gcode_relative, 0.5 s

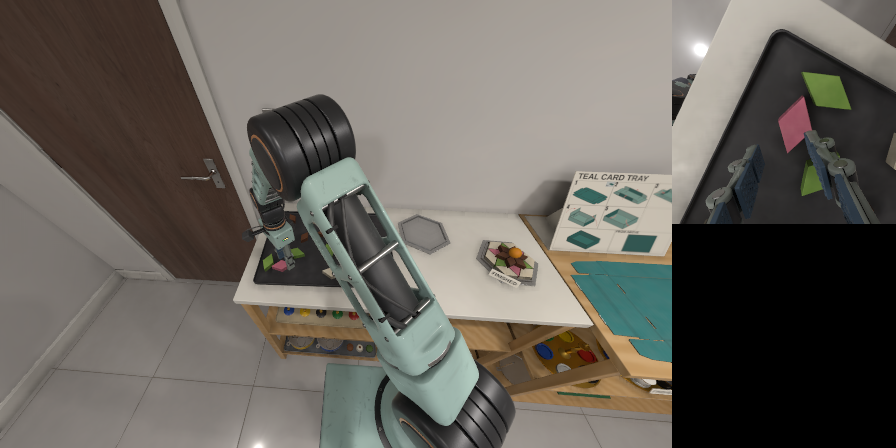R 429 342 65, 0 0 -100, 71 70 0, 47. Base. Camera 0 140 714, 68 4 -73, 6 -100 0

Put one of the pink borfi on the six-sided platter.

G91 G1 X2.6 Y21.6 Z0.3
